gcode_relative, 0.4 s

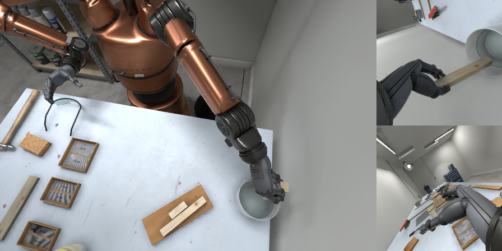R 478 -39 260, 67 74 -1, 74 -66 12, 81, tips 13 -10 103, 18 89 104, 3 90 105, -11 90 102. L 635 646 227, 1 82 -58, -100 2 1, 19, tips 13 -22 104, 20 -53 106, 6 -53 105, -8 -36 47. Camera 755 460 749, -43 -14 -89, -22 97 -5

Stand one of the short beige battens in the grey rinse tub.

T2 G91 G1 X0.2 Y0.1 Z-10.1 A0.0 B0.0 C0.0 S4.0
